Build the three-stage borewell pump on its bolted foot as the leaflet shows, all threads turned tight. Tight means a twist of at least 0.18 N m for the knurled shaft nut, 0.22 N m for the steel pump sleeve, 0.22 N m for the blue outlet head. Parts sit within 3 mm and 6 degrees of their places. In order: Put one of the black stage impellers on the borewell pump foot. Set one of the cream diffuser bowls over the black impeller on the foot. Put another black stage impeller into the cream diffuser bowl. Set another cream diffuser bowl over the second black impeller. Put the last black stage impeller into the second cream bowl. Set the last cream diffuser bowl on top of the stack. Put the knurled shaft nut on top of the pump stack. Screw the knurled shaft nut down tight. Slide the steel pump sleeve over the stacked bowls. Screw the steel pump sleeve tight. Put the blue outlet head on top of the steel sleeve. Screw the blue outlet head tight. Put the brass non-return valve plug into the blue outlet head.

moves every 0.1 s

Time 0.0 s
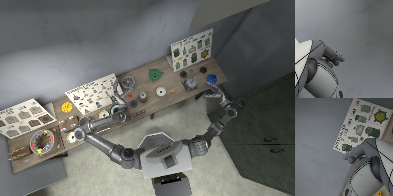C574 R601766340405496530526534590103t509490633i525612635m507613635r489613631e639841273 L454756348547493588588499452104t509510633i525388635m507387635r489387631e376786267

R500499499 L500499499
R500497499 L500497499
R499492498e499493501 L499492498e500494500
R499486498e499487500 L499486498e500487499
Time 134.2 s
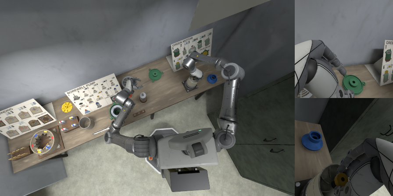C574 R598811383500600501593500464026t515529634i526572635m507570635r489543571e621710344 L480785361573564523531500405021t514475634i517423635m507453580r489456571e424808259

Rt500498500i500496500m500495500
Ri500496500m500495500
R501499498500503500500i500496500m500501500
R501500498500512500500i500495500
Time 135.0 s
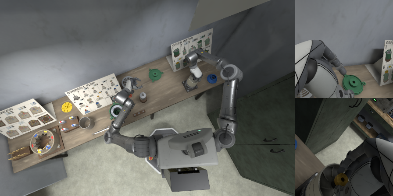C574 R598811383501600500556500417020t515530633i525566635m507567635r489544569e623717345 L480785361573564523531500405021t514475634i517423635m507453580r489456571e424808259

R502500499501556501500t502520494r500500497
R502500498500556501500t501520494m500488495r500500497e526518495
R502500498500556501500t501519494i498490497r500500497
R502500498501557501500t501520494r500500497
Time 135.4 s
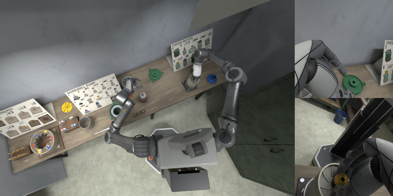C574 R598811383501600500478500402019t515531633i526566635m507566635r489544566e634724343 L480785361573564523531500405021t514475634i517423635m507453580r489456571e424808259

R502499498501557501500t501520494r500501497
R502499498501557502500t501520494r500501497e545497480
R502500498501557502500t501520494m499489496r500501497
R502499498501557501500t501520494
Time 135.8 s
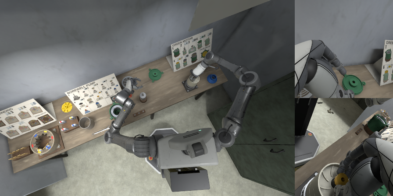C574 R597811383501600500414501449019t515530633i526566635m507566635r489545562e652722335 L480785361573564523531500405021t514475634i517423635m507453580r489456571e424808259

R502499498501556501500t501520494r500501498
R502500498501557501500t501520494
R502500498501556501500t501520494r500502499
R502500498501556501500t501520494
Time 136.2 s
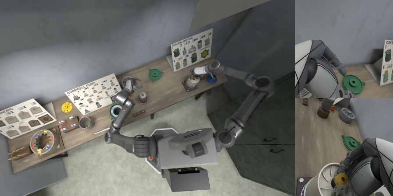C574 R597811383501600499404501527019t515531633i526566635m506567635r489546560e666716324 L480785361573564523531500405021t514475634i517423635m507453580r489456571e424808259

R501500497502556501500t501519494m500488495
R500500497502552501500t501519494
R499499497501547501500t501519494
R499498498501546500500t501520494e468470513
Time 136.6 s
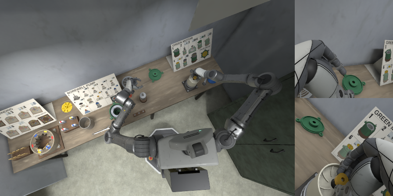C574 R597811384498600500446499584019t515530634i526565635m507566635r489547560e661701323 L480785361573564523531500405021t514475634i517423635m507453580r489456571e424808259

R500499499501550499500t501520494e476487513
R501499497500555498500t501522493i499492497m499490495e482505515
R501499497500556498500t501522493e487521517
R501500497500556498500t501521493i498492497e488535520
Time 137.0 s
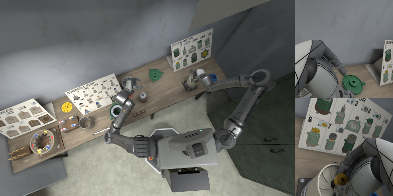C574 R598811384499600500521500598019t515530634i526565635m506566635r489547560e655701328 L480785361573564523531500405021t514475634i517423635m507453580r489456571e424808259

R501500497500556498500t501521493e483535522
R500500497500556499500t501521494
R500500498500557499500t501520494e459512524
R500499498500551498500t501520494
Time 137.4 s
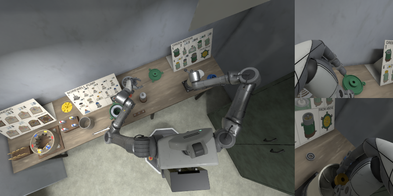C574 R598812384498600501585501553019t515530633i525566635m506566635r489547560e645711336 L480785361573564523531500405021t514475634i517423635m507453580r489456571e424808259

R500499497499541498500t501521494
R500499498499527499500t501520494
R500499498500513499500t500520494
R500499498500503499500t500520494
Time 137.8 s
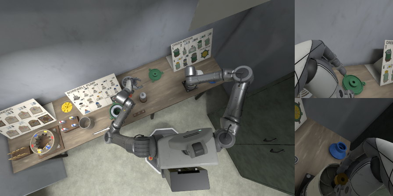C574 R598812383500600501598500522019t515531633i525566635m506566635r489547560e638713340 L480785361573564523531500405021t514475634i517423635m507453580r489456571e424808259

Rt500520494
Rt500520494
Rt500511497i499494499m500494498
Rt500501500i500499500m500499500
Rt500499500i500501500m500501500
R500499498500499500500t500499500
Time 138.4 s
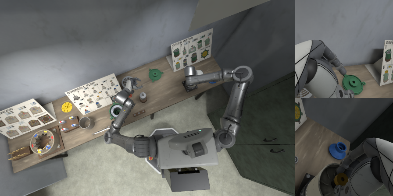C574 R598812383500600501597500523022t515529634i526568635m506568635r489547560e637713340 L480785361573564523531500405021t514475634i517423635m507453580r489456571e424808259

Ri500501499m500500499
R501500499500499500500t500499500m500500499
R501500499500494500500t499496500i500504500m500504500
R501499499500484500500t499495500i499507500m500508500r500498505e506496497
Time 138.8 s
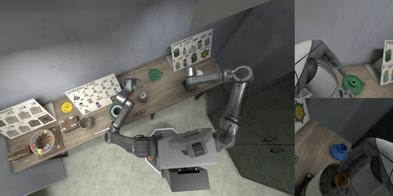C574 R598812383500600500596500529027t515527634i526570635m506570635r489547560e638713340 L480785361573564523531500405021t514475634i517423635m507453580r489456571e424808259

R501499499500470500500m500508500r500497507
R501499499500456500500t500499500i500504500m500504500r500497507
R501499498500447500500r500499506e538495481
R501499497501443501500
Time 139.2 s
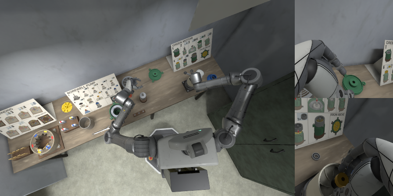C574 R598812383501600500559499580035t514525634i525576635m506576635r489544569e648711335 L480785361573564523531500405021t514475634i517423635m507453580r489456571e424808259

R501499498501442501500r500500503e543498473
R501500498500442501500
R501499498500442501500e543507469
R501499498500442501500
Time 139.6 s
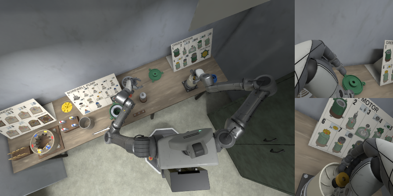C574 R597812383502600500481500598034t514525634i526576635m506576635r489544571e664711324 L480785361573564523531500405021t514475634i517423635m507453580r489456571e424808259

R502499498500442501500
R502499499500442502500
R501497500500443502500
R500497501500443501500e467482521
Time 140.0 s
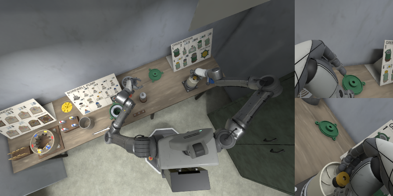C574 R597812383501600502415500553034t514525634i526576635m506576635r489544571e665705321 L480785361573564523531500405021t514475634i517423635m507453580r489456571e424808259

R499497501500442501500e470501524
R502499498498442500500e479522523
R503499498498442499500e482536523
R504500499499443499500e480543524
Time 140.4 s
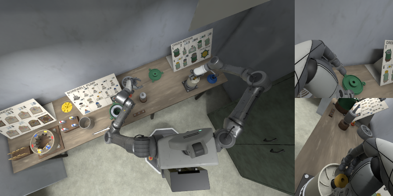C574 R598811383500600502404501472034t514525634i526576635m506576635r489544571e657710329 L480785361573564523531500405021t514475634i517423635m507453580r489456571e424808259

R503501499499444499500e469538527
R501500499498443498500
R499499499499443498500
R498498500499443499500e453517522
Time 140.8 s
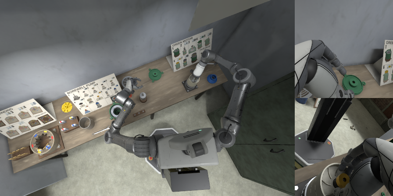C574 R598812383499600502454501411034t514525634i526576635m506576635r489544571e643720339 L480785361573564523531500405021t514475634i517423635m507453580r489456571e424808259

R499499500499443499500
R500500500499442498500
R499498500500442498500
R499498499500442498500
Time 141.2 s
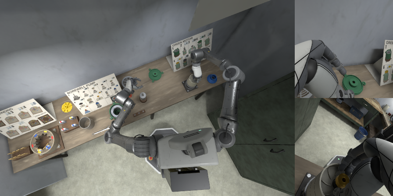C574 R598812383499600501534501406034t514525634i526576635m506576635r489544571e628721344 L480785361573564523531500405021t514475634i517423635m507453580r489456571e424808259

R499498499500442498500
R499499499500443498500e477476500
R500499500500448499500
R500498499500458499500
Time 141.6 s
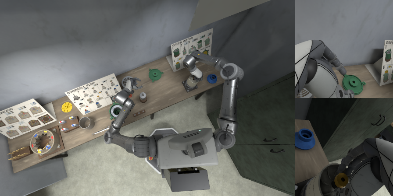C574 R598812383500600500590500456034t514525634i526576635m506576635r489544571e621711345 L480785361573564523531500405021t514475634i517423635m507453580r489456571e424808259

R500498499500472499500
R500499499500487500500
hold
hold
Rt500502500i500499500m500498500
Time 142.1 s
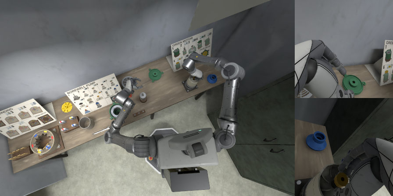C574 R598812383500600500596500472034t514525634i526576635m506576635r489544571e620708344 L480785361573564523531500405021t514475634i517423635m507453580r489456571e424808259

Rt501503500i500497500m500496500
Rm500496500
Rt500503500i500497500m500496500
R501499499501501500500i500497501m500496501
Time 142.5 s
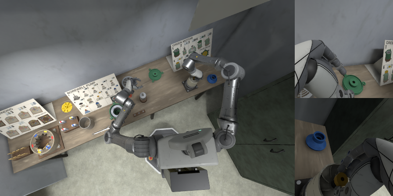C574 R598812383500600500596500472027t515529634i526572635m506571635r489544571e620708344 L480785361573564523531500405021t514475634i517423635m507453580r489456571e424808259

Rt500502501i500497501m500496501
Rt500503500i500496500m500495500
R501500499500502500500t501504501i500494500m500494500
R501500499500512500500t500499500i500494500m500499499
